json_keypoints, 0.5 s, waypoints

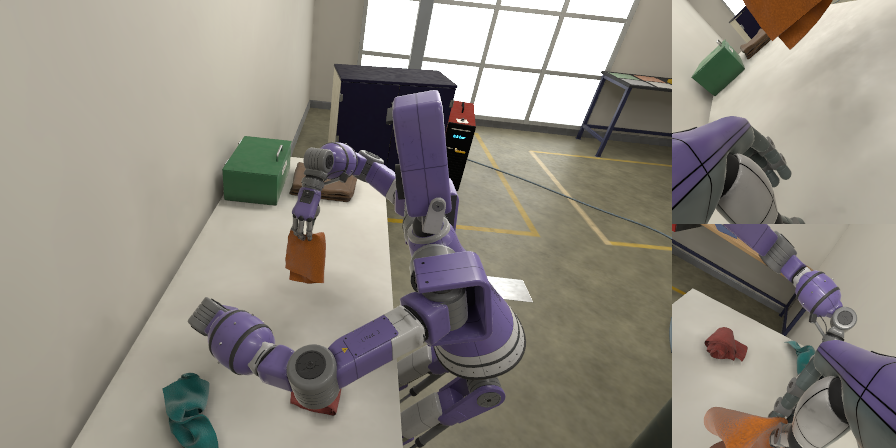R 389 -136 287, -1 2 -100, 25 97 2, 1, tips 12 33 125, 21 48 125, 3 50 127, -13 47 121. L 567 97 88, 7 -3 -100, 6 100 -3, 40, tips 15 -19 124, 21 -74 125, 4 -75 125, -12 -75 122. Base. Camera 318 872 991, -1 -84 -54, -99 -5 9
{"right": {"points": [389.9, -138.3, 407.2, 386.7, -146.3, 287.0, 391.9, -126.0, 287.3], "thumb": [11.8, 33.0, 124.8], "index": [21.5, 47.6, 124.8], "middle": [2.6, 50.2, 127.0], "ring": [-12.5, 46.7, 121.4]}, "left": {"points": [559.0, 101.4, 207.5, 569.0, 127.5, 86.9, 565.6, 67.3, 88.7], "thumb": [14.9, -19.0, 124.3], "index": [20.8, -73.9, 125.2], "middle": [3.7, -74.9, 125.4], "ring": [-12.2, -74.5, 121.8]}, "base": [0.0, 0.0, 0.000]}

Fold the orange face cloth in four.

{"right": {"points": [393.6, -114.9, 407.5, 392.4, -120.6, 287.2, 395.9, -101.0, 287.9], "thumb": [19.2, 73.5, 105.6], "index": [18.7, 26.9, 114.4], "middle": [5.5, 35.6, 118.6], "ring": [-12.4, 47.4, 121.2]}, "left": {"points": [559.0, 101.6, 207.8, 569.0, 127.6, 87.3, 565.6, 67.5, 89.1], "thumb": [14.9, -18.6, 124.1], "index": [21.4, -73.9, 125.2], "middle": [3.8, -74.8, 125.5], "ring": [-12.9, -74.4, 122.0]}, "base": [-0.1, -0.1, 0.000]}
